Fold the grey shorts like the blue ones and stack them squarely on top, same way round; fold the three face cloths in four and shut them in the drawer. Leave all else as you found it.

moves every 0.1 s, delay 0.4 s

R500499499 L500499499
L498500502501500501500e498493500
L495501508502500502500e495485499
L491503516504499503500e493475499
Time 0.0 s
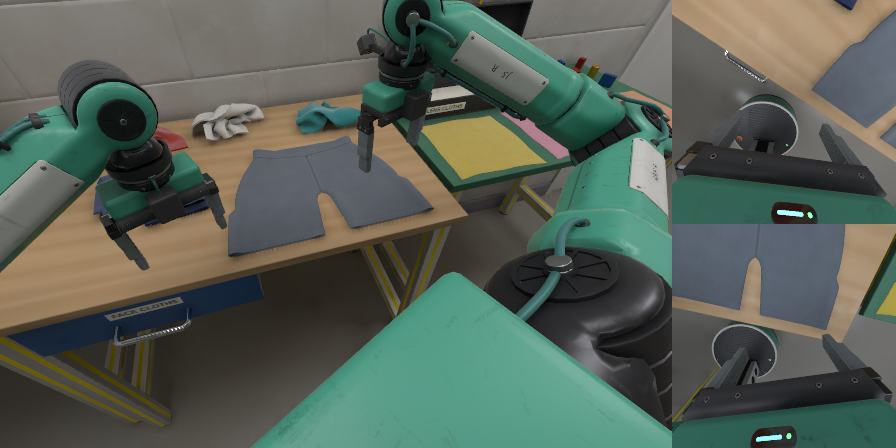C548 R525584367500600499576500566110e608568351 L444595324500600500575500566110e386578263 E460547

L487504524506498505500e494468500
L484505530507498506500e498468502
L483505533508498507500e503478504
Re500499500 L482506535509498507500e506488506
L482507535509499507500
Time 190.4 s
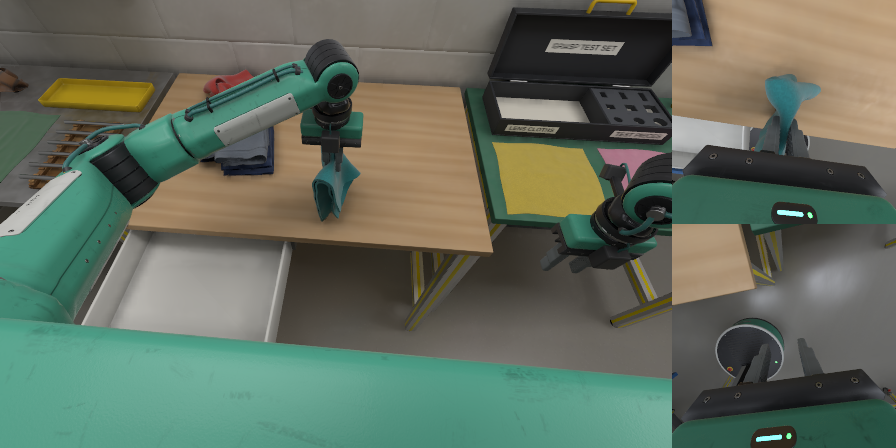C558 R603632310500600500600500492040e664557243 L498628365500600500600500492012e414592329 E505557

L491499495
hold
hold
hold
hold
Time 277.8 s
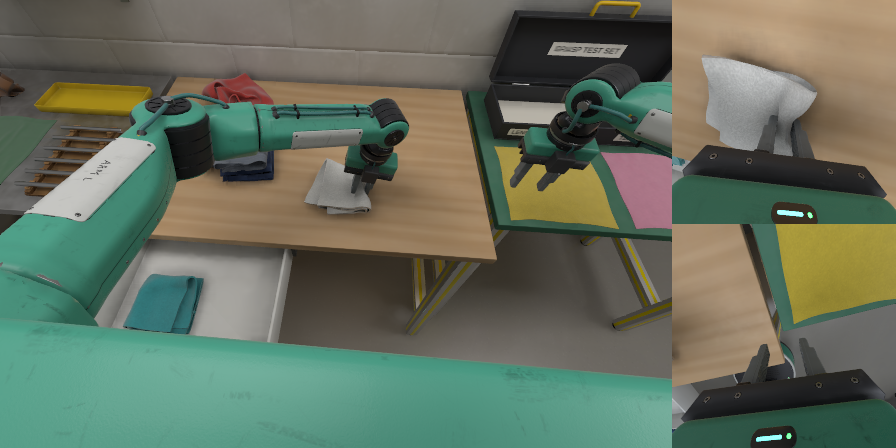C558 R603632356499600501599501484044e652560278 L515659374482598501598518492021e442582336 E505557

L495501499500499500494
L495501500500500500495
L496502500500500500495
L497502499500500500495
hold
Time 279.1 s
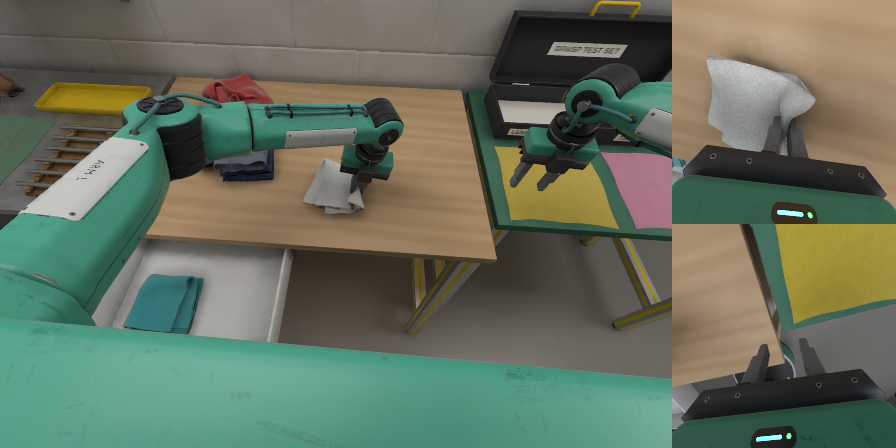C558 R603632356499600501599501484044e652560278 L513658374483599502598517492010e440582336 E505557

L486469500499500497500
L484467499499500497500
L482467499500499496500e476484501
L480468499500499496500e475483500
L478471498499500496500
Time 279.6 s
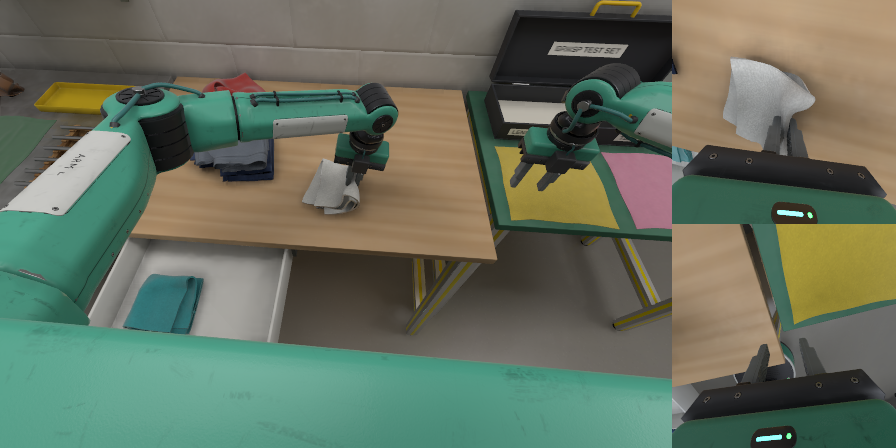C558 R603632356499600501599501484044e652560278 L510649374485599501599515492010e435579336 E505557

L477475497499500496500
L475478492499500497500
L474479486500500497500
L473482481500500496500
L472486478499500496500
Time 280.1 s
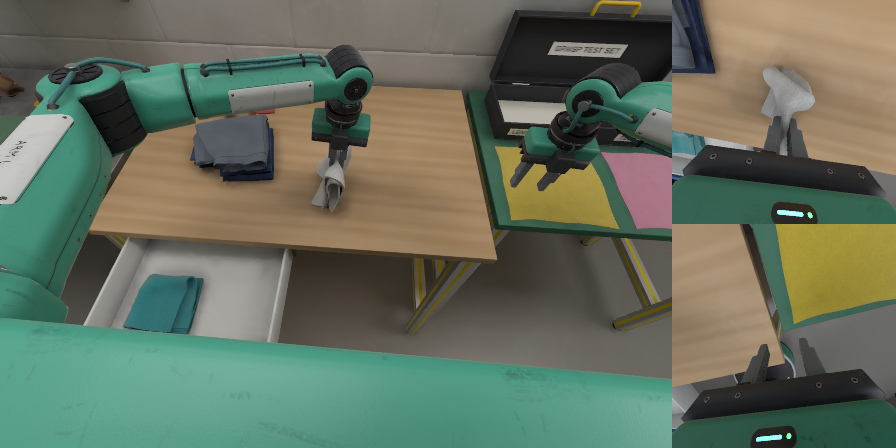C558 R603632356499600501599501484044e652560278 L500633373492600500599508493010e421570336 E505557

L471491477499500497500
L472495477499500498500
L473498477e471497486
L473499476
L473499475
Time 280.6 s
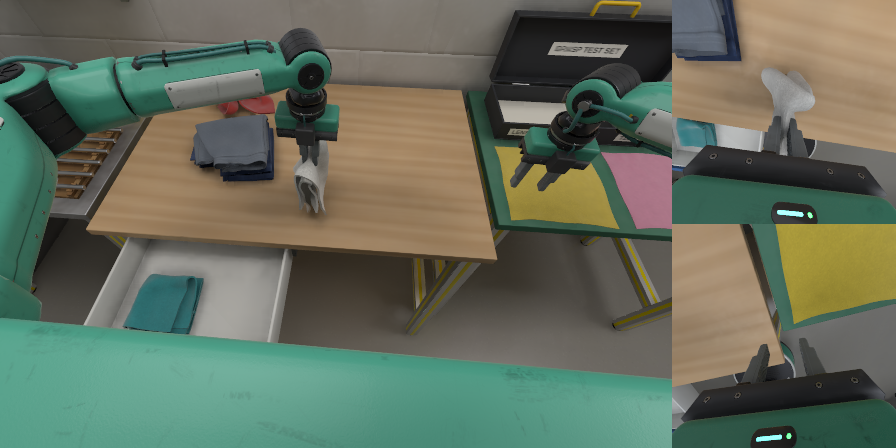C558 R603632356499600501599501484044e653560278 L486624365498600500600502493010e403567331 E505557

L473499473
L473499473
L474499473
L474499473
L474499472
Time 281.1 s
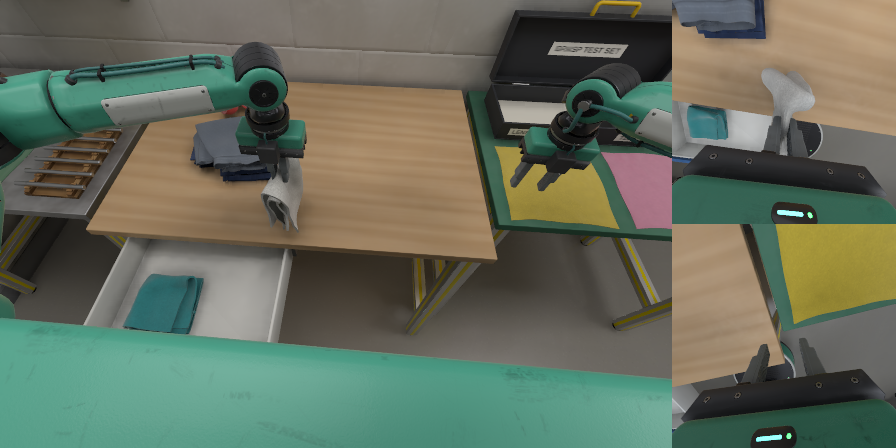C558 R603632356499600501599501484044e653560278 L472624352499600500600501492010e386566323 E505557

L475499473
L475500473
L475500474
L476501474e477495474
L477504474
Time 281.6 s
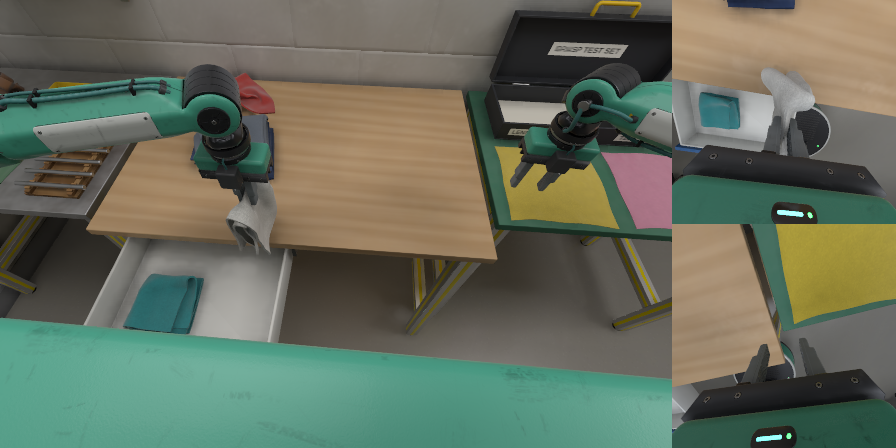C558 R603632356499600501599501484044e653560278 L459623338499600500600501492010e372566311 E505557

L477508474
L477512474
L478514475
L480515476
L482515478
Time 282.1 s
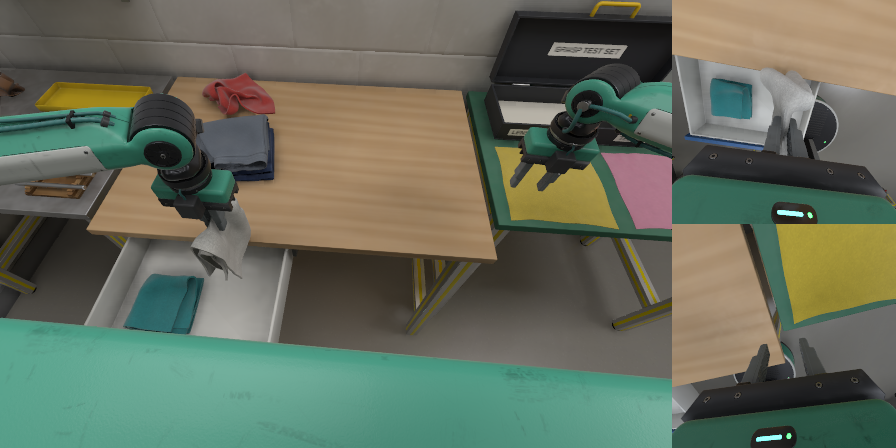C558 R604632357499600501599501484044e653560279 L446625324499600500600501493010e360565298 E505557

L485512483
L490508488
L495504493
hold
L500499499500500499500
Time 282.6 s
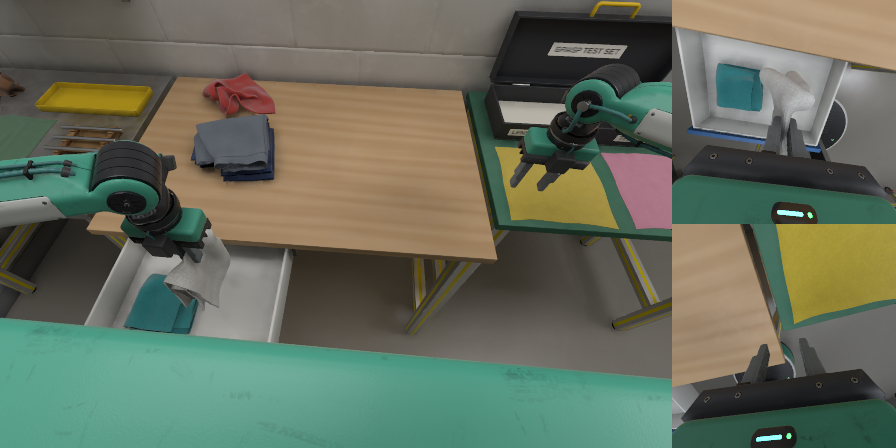C558 R604632357499600501599501484044e653561279 L436633312499600499600501493010e351565282 E505557

hold
hold
hold
hold
L501500499
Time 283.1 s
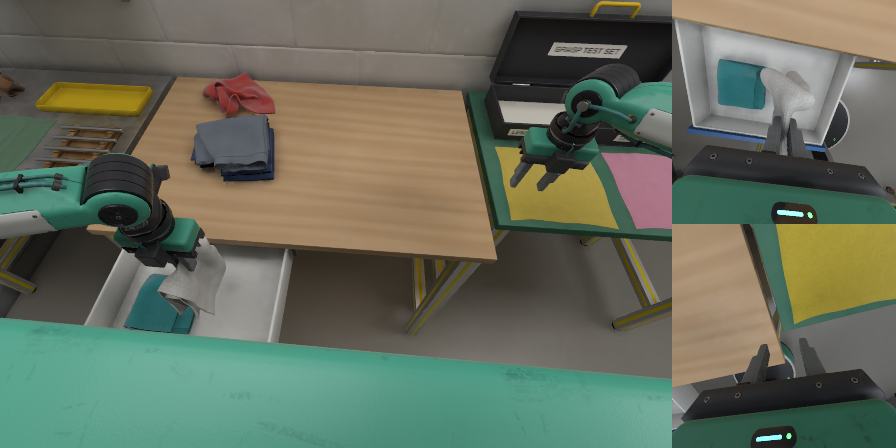C558 R604632357499600501599501484044e653561279 L433635310499600499600501493010e349565277 E505557

L502500499
hold
hold
hold
hold
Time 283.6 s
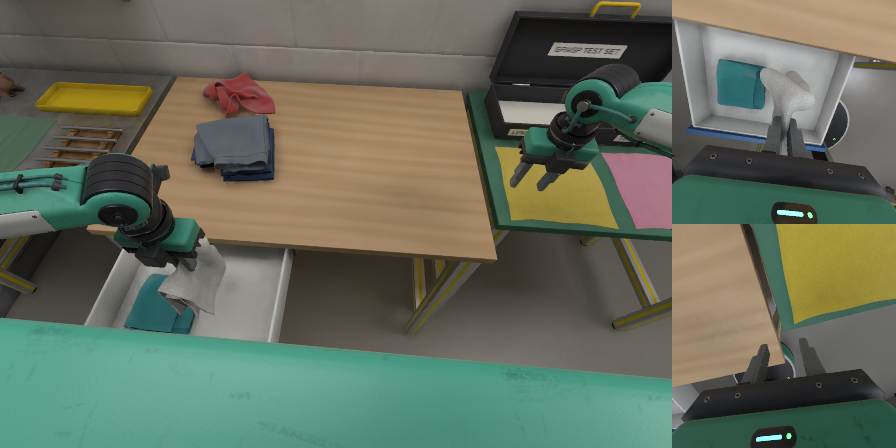C558 R604632357499600501599501484044e653561279 L434635310500600499600500493010e349565277 E505557

hold
hold
L496502499500500501500
L492505499500500503500
L488510498501500504500
L485514498501500506500
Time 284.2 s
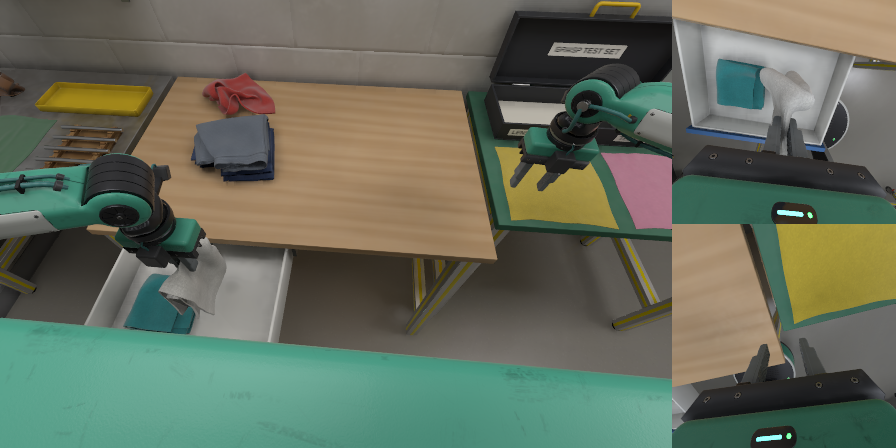C558 R604632357499600501599501484044e653561279 L434635310499600499600500493010e349565278 E505557

L484517497501500507500
L484518498501500508500
L486519499501500509500
L489519499502500509500
L492521499502500508500e508508514
